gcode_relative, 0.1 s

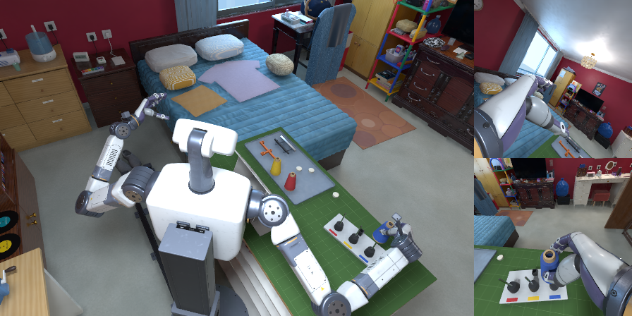R 269 -695 228, 54 34 -77, 53 -85 0, 38, tips 15 18 124, 24 70 126, 6 72 125, -11 42 56, -22 42 51. L 523 319 464, 47 -87 -16, -83 -37 -42, 96, tips 15 12 123, 21 -106 124, 4 -106 125, -13 -107 122, -28 -104 102. Base. Camera -508 -208 1276, 69 13 -71, 21 -98 3

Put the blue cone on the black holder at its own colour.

T1 G91 G1 X0.3 Y0.6 Z-10.9 A-0.6 B0.8 C0.0 S23.2
